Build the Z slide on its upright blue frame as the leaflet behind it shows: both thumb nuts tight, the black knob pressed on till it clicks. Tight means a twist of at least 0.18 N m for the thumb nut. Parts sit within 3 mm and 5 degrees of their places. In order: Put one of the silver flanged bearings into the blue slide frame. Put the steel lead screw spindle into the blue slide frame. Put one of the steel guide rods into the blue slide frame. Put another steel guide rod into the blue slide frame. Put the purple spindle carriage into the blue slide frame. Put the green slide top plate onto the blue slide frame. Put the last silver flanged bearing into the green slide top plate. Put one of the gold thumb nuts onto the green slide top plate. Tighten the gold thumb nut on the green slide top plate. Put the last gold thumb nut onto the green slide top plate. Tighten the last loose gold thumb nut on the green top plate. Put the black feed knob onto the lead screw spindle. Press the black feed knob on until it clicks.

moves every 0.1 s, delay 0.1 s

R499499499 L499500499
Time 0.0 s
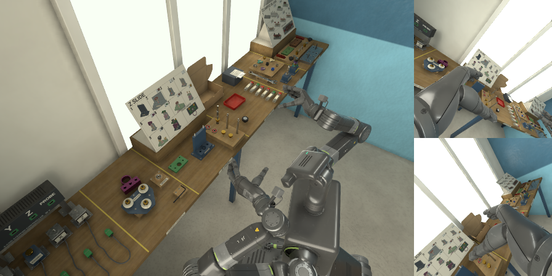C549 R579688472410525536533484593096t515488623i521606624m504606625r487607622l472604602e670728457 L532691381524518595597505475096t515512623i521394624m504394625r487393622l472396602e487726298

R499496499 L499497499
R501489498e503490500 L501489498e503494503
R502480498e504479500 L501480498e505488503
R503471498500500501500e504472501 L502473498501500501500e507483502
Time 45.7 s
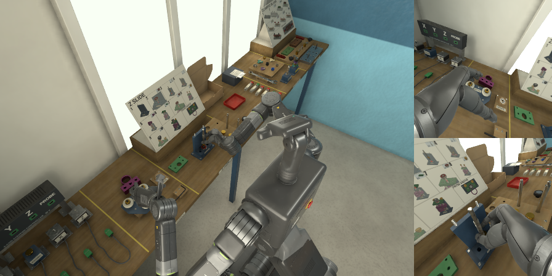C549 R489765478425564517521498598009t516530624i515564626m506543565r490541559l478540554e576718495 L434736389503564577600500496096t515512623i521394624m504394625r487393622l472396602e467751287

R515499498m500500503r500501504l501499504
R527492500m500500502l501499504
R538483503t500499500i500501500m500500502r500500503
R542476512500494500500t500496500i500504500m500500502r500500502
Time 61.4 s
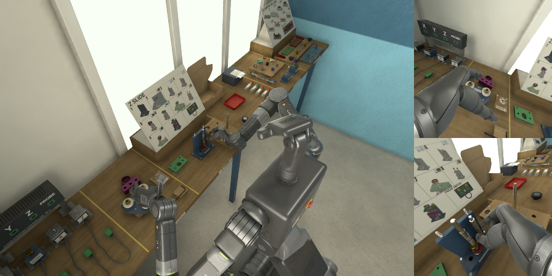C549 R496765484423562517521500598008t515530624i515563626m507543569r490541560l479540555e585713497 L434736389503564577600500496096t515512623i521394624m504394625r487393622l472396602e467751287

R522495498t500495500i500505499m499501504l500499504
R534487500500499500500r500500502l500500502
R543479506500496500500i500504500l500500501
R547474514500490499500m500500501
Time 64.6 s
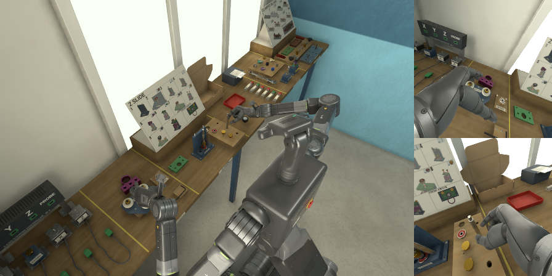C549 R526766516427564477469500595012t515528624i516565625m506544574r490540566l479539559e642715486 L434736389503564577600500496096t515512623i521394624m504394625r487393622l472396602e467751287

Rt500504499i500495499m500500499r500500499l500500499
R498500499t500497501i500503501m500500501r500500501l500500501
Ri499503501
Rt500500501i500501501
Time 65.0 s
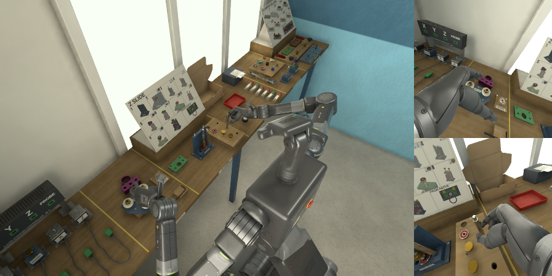C549 R524766515427564477469500595007t515531624i516562625m506544573r490540565l479539559e640714487 L434736389503564577600500496096t515512623i521394624m504394625r487393622l472396602e467751287

Rt500505500i500496500
Rt500506500i500494500
Rt500505500i500494500
Rt500504500i501495500
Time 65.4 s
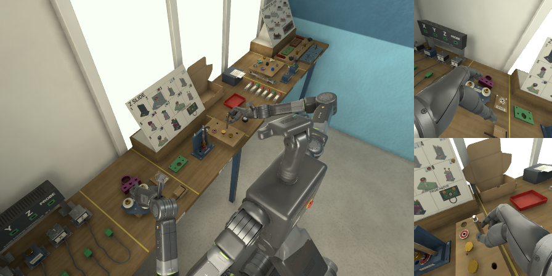C549 R524766516427564477469500595004t515533624i516561626m506544574r490540566l478539560e640714487 L434736389503564577600500496096t515512623i521394624m504394625r487393622l472396602e467751287

Rt500501500
Rt500505498i501494498m500500499l500500499
Rt500510496i501490496m500500497r500500497l501500497
R500499500t501514495i502487495
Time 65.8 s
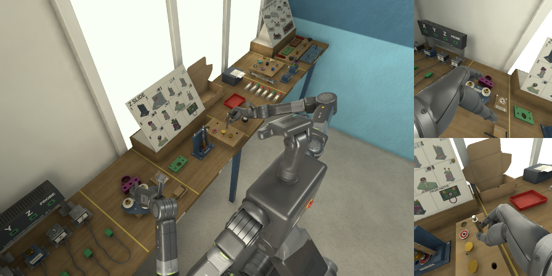C549 R524766516427564477469500595002t515534625i516558626m506544574r490540566l478539560e640714487 L434736389503564577600500496096t515512623i521394624m504394625r487393622l472396602e467751287

R500496499i502488496m500500497r500500497l501501497
R500493499t502513496m500500497r500500497l501500497
Rm500500497r500500497l500500498
R500496500501499500500m500500497r500500497l500500498
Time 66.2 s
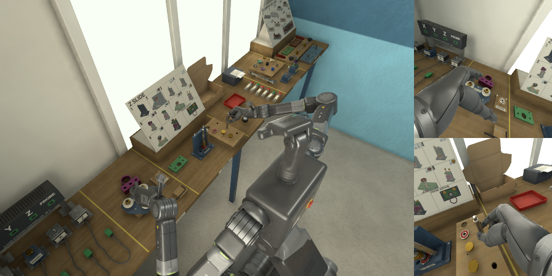C549 R524765515427564477469500595000t515536624i516557626m506544570r490540562l479540556e640713487 L434736389503564577600500496096t515512623i521394624m504394625r487393622l472396602e467751287

hold
Rm500500497r500501497l500501498
hold
R499496500m500500497l500501498
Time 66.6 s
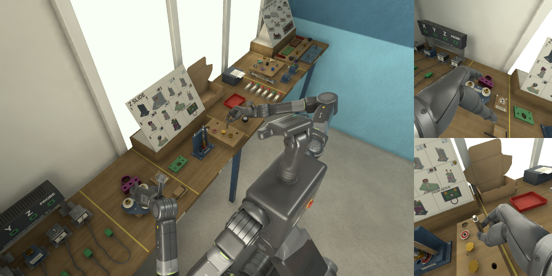C549 R524765515427565477469499595000t515536624i516557626m506544566r491541558l479540553e640713487 L434736389503564577600500496096t515512623i521394624m504394625r487393622l472396602e467751287

R499491500m500500497r499501498
R500483499
R501475497
R503472488500504500500t503512496m500501499r500502499l500501499
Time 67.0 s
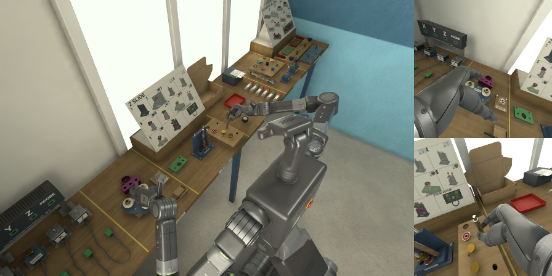C549 R524760515427565477469499595000t515536624i516557626m506544563r490541556l478541552e641713487 L434736389503564577600500496096t515512623i521394624m504394625r487393622l472396602e467751287

R505477475500512500500
R503482464500517500500
R497485457500519500500
R490489457500520500500
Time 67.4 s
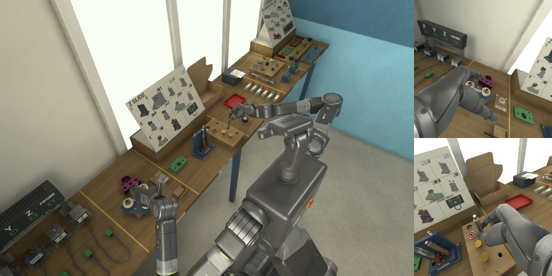C549 R525752505425565489485499599000t516536624i516557626m506545563r490543556l478542551e644713485 L434736389503564577600500496096t515512623i521394624m504394625r487393622l472396602e467751287

R484494462500520500500e448484527
R479497465500520500500e428480529
R474498465500520500500e409480526
R471500462500520500500
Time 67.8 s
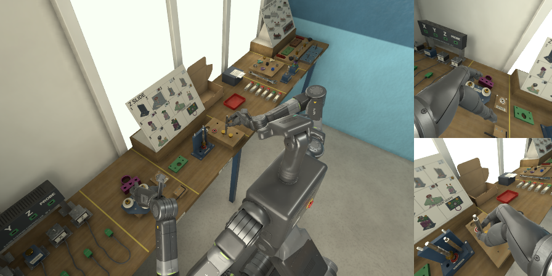C549 R518749489425565513516499599000t516536624i516557626m506545563r490543556l478542551e616706496 L434736389503564576600500496096t515512623i521394624m504394625r487393622l472396602e467751287

R470500461500520500500e392490506
R470501463500520500500e394487492
R472501467500520500500e404482480
R471503471500520500500e415482471
